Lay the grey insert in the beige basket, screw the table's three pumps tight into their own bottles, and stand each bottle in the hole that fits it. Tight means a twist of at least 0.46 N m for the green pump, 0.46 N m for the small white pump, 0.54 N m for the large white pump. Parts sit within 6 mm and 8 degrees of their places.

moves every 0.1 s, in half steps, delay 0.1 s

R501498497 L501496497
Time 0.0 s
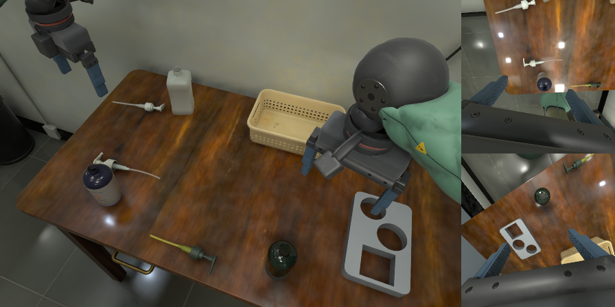C553 R543609314500600500420500560110e603574204 L423606377500600500580500440110e303568340

B502500500
B508498500
L501498497 B516497500
B522496500
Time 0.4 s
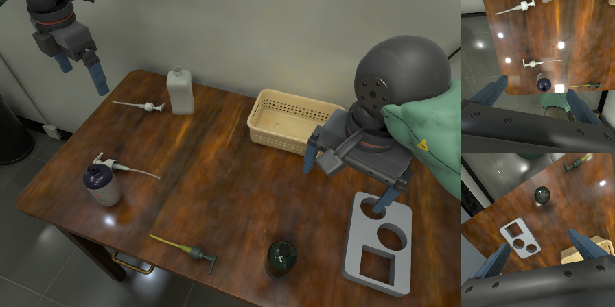C553 R545608315500600500420500560110e604574205 L424605378500600500580500440110e305568341

B526495500
B528494500
R497494495 B527494500
B524495500
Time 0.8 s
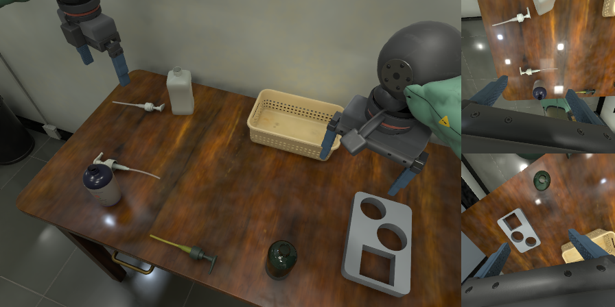C553 R554609324500600499420500560110e612575213 L434606387500600500580500440110e313568349

B519497500
B510498500
hold
hold
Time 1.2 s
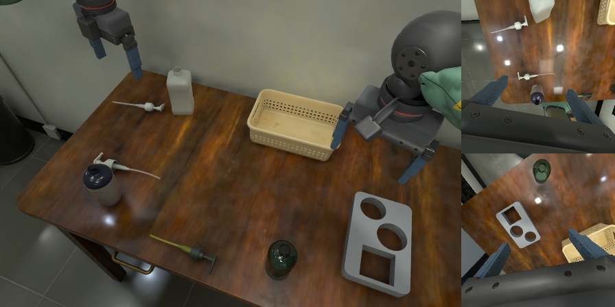C553 R558609328500600500420500560110e618574218 L439606391500600500580500440110e318568353

hold
hold
hold
R508512498500510500480 L502498499
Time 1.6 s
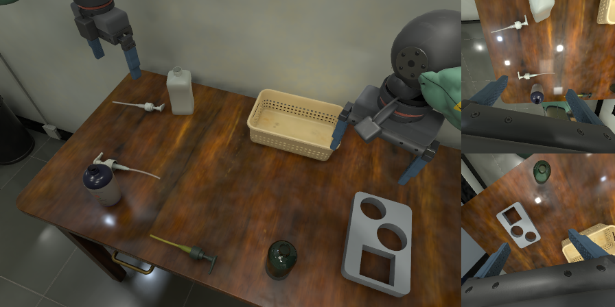C553 R558608327500600500420500560110e618574218 L438606390500600500580500440110e318568354

R514524493500522500500
R527548491500538500500
R537570490502554499500
R546588489500566500500
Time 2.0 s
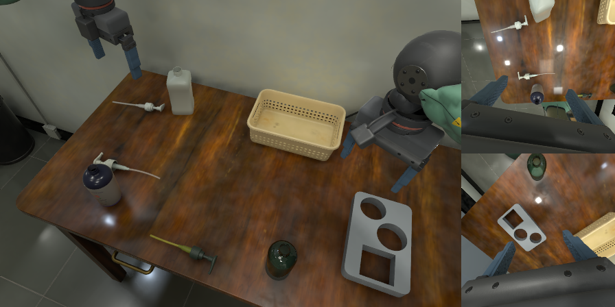C553 R562617327500600500434500575090e619577216 L438606390500600500580500440110e318568354

R549592490500570500500
R549596490500572500500
R549596490502574499500
R548596488502574499500e503544480
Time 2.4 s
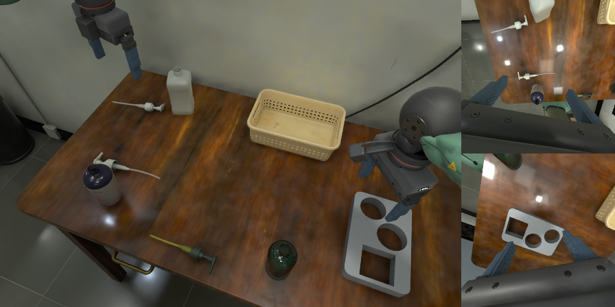C553 R573637326500600499482501598090e621587210 L438606390500600500580500440110e318568354

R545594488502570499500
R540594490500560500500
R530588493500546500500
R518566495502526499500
